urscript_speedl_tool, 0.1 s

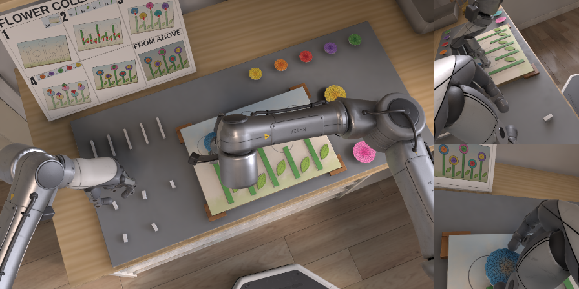R -10 1032 350, -28 96 5, 19 0 98, 29, tips 14 19 122, 17 80 123, 7 47 71, -11 45 63. L -220 941 186, 12 96 -26, -91 0 -41, 9, tips 17 -33 122, 18 -69 124, 7 -47 80, -11 -43 71. Base. Camera 1089, 0 95 31, 100 0 0

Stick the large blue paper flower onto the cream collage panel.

speedl(in_tool([0.004, -0.002, 0.052, -0.02, 0.07, 0.09]), a=5) # right
rq_move(222) # right
set_thumb([0.000, 0.000, 0.000]) # right
set_index([0.000, 0.000, 0.000]) # right
set_middle([0.000, 0.000, 0.000]) # right
set_ring([0.000, 0.000, 0.000]) # right
speedl(in_tool([0.000, 0.000, 0.000, 0.00, 0.00, 0.00]), a=5) # left
rq_move(233) # left
set_thumb([0.000, 0.000, 0.000]) # left
set_index([0.000, 0.000, 0.000]) # left
set_middle([0.000, 0.000, 0.000]) # left
set_ring([0.000, 0.000, 0.000]) # left
set_base([0.000, 0.000, 0.00])
